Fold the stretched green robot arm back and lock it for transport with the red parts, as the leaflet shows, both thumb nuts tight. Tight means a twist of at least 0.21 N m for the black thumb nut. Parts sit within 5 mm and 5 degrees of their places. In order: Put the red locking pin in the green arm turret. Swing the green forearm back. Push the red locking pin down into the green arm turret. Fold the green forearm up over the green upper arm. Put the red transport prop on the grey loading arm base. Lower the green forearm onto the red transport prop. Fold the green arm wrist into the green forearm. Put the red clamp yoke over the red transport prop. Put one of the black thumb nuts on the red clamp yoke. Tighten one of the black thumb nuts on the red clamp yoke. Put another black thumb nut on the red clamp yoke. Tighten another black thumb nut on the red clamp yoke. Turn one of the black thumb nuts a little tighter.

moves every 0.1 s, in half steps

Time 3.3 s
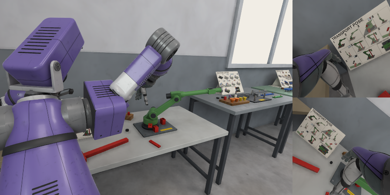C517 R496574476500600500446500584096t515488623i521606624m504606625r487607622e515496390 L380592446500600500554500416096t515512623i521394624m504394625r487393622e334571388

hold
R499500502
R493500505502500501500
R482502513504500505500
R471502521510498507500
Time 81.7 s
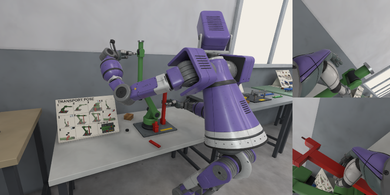C517 R543602556410497457457501590045t514517624i522576625m505577625r490542559e640597495 L475504523590499544544500410073t515497624i524410625m506410625r490460566e476554433

Rt501496500i502503500m502503500r500499505
Rr500499505
Rt501501500r500499505
hold
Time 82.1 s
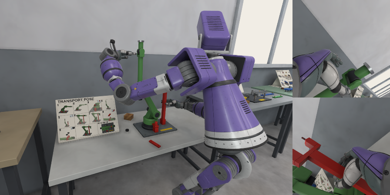C517 R543602556410497457457501590047t515516624i524577625m506577625r490540565e640597495 L475504523590499544544500410073t515497624i524410625m506410625r490460566e476554433

hold
R529502513 L527500514
R559502525 L552498525
R577502525 L563498531
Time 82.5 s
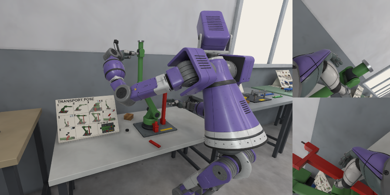C517 R550602559410497457457501590046t515516624i524577625m506577625r490540566e643597496 L482504526590499544544500410073t515497624i524410625m506410625r490460566e477555434

R578502514e548490496 L552498525
R577502500e550490486 L535502519
R572502493500500500500e547490480 L521502511
R544500494 L512500504
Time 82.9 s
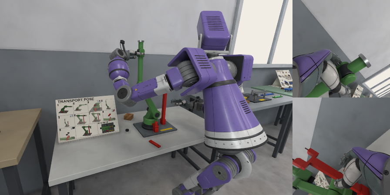C517 R564603559409497458458501591046t515516624i524577625m506577625r490540566e652595493 L488504530590499544544500410073t515497624i524410625m506410625r490460566e478556436

R517502498 L504500502
hold
R500500500
hold
hold
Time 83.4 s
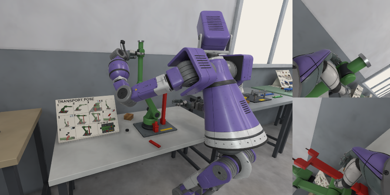C517 R566603559409497458458501591046t515516624i524577625m506577625r490540566e654594492 L489504530590499544544500410073t515497624i524410625m506410625r490460566e478556436

Lt500492500i500505500m500506500
Lt500487500i500511500m500511500
Lt500486500i500512500m500512500
Lt500488500i500512500m500512500
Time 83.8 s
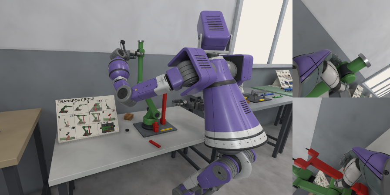C517 R566603559410497458458501591046t515516624i524577625m506577625r490540566e654594492 L489504530590499544544500410053t515487624i524419625m506419626r490460566e478556436

Lt500502500i500505500m500509500
Lt501486498i499507499m500507498r500500499
Lt502468493i498514497m500513495r500500497
Lt504455486i498520496m499519493
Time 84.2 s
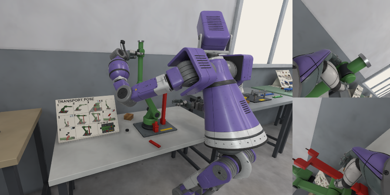C517 R566603559410497458458501591046t515516624i524577625m506577625r490540566e654594493 L489504530590499544544500410049t515485624i523421625m506421625r490460564e478556436

Lt504457486r500500497
Lt504456485i498524495m499523493r500500497
hold
Lr500500497
hold
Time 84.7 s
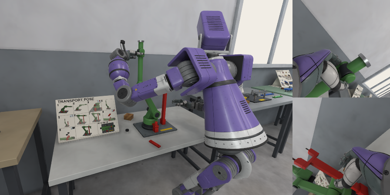C517 R566603559410497458458501591046t515516624i524577625m506577625r490540566e654594492 L489504530590499544544500410048t515484624i523421625m506421625r490460560e478556436

Lr500499497
hold
L498502499
Lr500499498
hold
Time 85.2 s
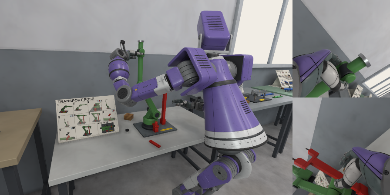C517 R566603559409497458458501591046t515516624i524577625m506577625r490540566e654594492 L489504530590499544544500410048t515484624i523421625m506421625r490458557e478556436

hold
R537484508t500505500i500495500m500495500 L510500507497500505500
R574466514t500511500i500489500m500489500 L524500515493500512500
R594458518t500511500i500488500m500488500 L550500526489500521500
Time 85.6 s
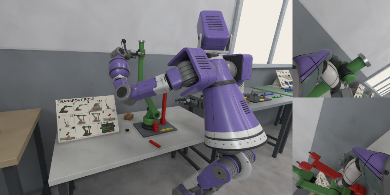C517 R576598560409497458458501591032t515523624i524570625m506570625r490540566e658592492 L491504531590505544544500410048t515484624i523421625m506422625r490458556e477555437

R595458521t500510500i500488500m500488500 L571502537485500528500
R585458520500500496500t500509500i500495500m500495500 L581506543483500532500
R569458518503500490500t500508500i500495500m500495500 L582512541483500532500
R551458515507500483500t500503500i500496500m500496500 L581518540483500532500
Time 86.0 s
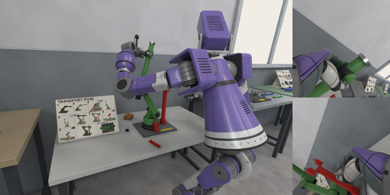C517 R592590564409503458458502591013t515534624i524561625m506561625r490540566e670586493 L506505538586529542543500410048t515484624i523421625m506422625r490458556e476547443

R537458515508502477500t500499500i500499500m500499500e559450517 L578522541483500532500
R524456515508502472500t501507498i499496499m500496499r500500499e562440524 L577528538483500532500
R513456514510502469500t500501500i500499500m500499500r500499500 L575534537483500532500
R509456514511502467500t500505499i500497499m500497499r500500499 L573540538483500532500
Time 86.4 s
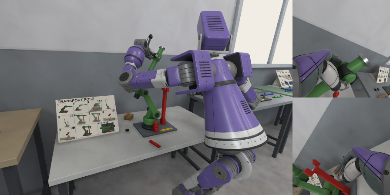C517 R597582567411524460460505592007t515536624i523558625m506558625r490540566e682574497 L521511546578551537543500410048t515485624i523421625m506422625r490458556e477540452

R510458512511502465500t501511496i499493498m499494497r500500497 L570544535483498532500
R510458512511502465500t500499500i500499500m500499500r500500501 L566548533483498532500
R507456513511502467500t500503499i500498500m500498500r500500499 L562552533483500532500
R507456513511502467500t499493503i501504501m500504502r500500502 L558556531483500532500e527472548
